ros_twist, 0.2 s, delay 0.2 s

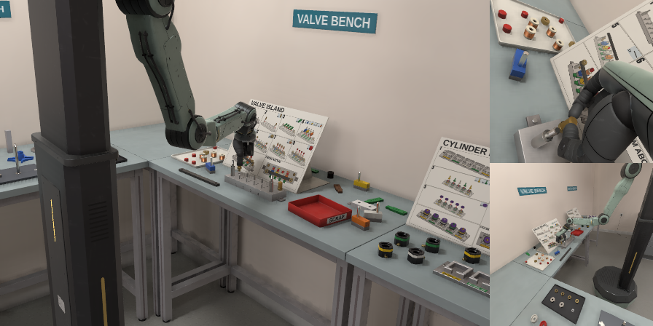R 618 307 61, 3 1 -100, 66 75 3, 2, tips 22 40 128, 24 68 130, 8 54 76, -13 51 68. Base. Camera -507 -1139 666, 59 74 -31, 79 -61 3

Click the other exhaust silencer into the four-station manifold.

twist: {linear: {x: -0.004, y: -0.001, z: -0.019}, angular: {x: 0.03, y: 0.00, z: 0.00}}
gripper: {position: 0.000}
thumb: {thumb_x: 0.000, thumb_y: 0.000, thumb_z: 0.000}
index: {index_x: 0.000, index_y: 0.000, index_z: 0.000}
middle: {middle_x: 0.000, middle_y: 0.000, middle_z: 0.000}
ring: {ring_x: 0.000, ring_y: 0.000, ring_z: 0.000}
cmd_vel: {linear: {x: 0.000, y: 0.000}, angular: {z: 0.00}}
